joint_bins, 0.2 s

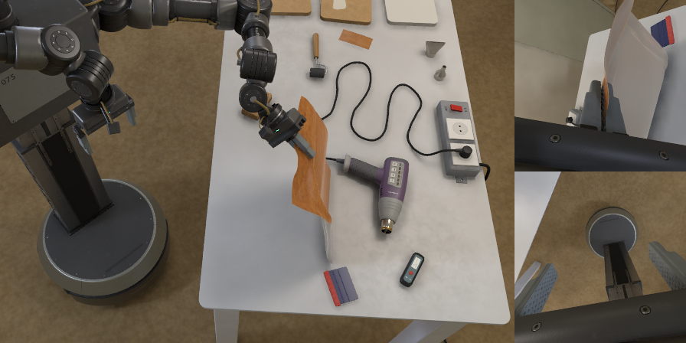R joints 153 -6 -119 104 -35 53 -150, 385 36 482, 0 0 -100, 0 -100 0, 110. L joints 73 58 -63 107 -60 -54 53, 675 419 344, 85 20 -49, -39 -39 -83, 2. Torso joints 916. Camera 1094 -223 1543, -34 37 -87, 68 74 5

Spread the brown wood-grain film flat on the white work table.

128 127 128 128 128 128 128 255 129 123 125 145 95 128 173 0 129
